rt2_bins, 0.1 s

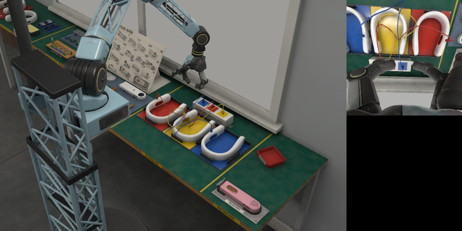R 713 52 218, -14 1 -99, -4 100 1, 40, tips 0 -33 158, 30 124 157, 0 30 160, -30 124 157. Base. Camera -637 -1230 1489, 54 57 -62, 73 -68 0

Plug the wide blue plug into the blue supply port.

1 128 128 128 128 128 128 188 128 128 128 128 128 128 128 128 128 128 128 128 128 128 128
